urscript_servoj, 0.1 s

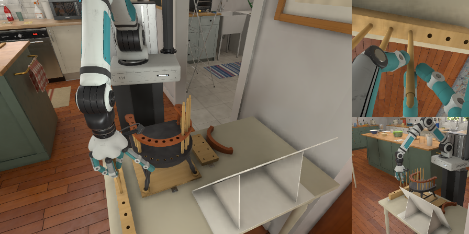R joints 7 35 106 0 39 25, 576 -63 185, 0 -1 -100, 86 -52 0, 14, tips 0 -15 147, 111 -36 131, 9 12 147, -9 13 147, -113 -37 129. Torso joints 712. Base. Camera 996 66 662, -81 12 -58, 15 99 0
servoj([0.1210, 0.6042, 1.8542, -0.0081, 0.6832, 0.4282])
rq_move(232)
set_thumb([0.000, -0.015, 0.147])
set_index([0.111, -0.036, 0.131])
set_middle([0.009, 0.012, 0.147])
set_ring([-0.009, 0.013, 0.147])
set_little([-0.113, -0.037, 0.129])
set_torso([0.712])
set_base([0.000, 0.000, 0.0000])

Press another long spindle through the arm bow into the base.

servoj([0.1199, 0.6117, 1.8554, -0.0078, 0.6728, 0.4291])
rq_move(247)
set_thumb([0.000, -0.010, 0.147])
set_index([0.113, -0.036, 0.129])
set_middle([0.006, 0.008, 0.147])
set_ring([-0.006, 0.007, 0.147])
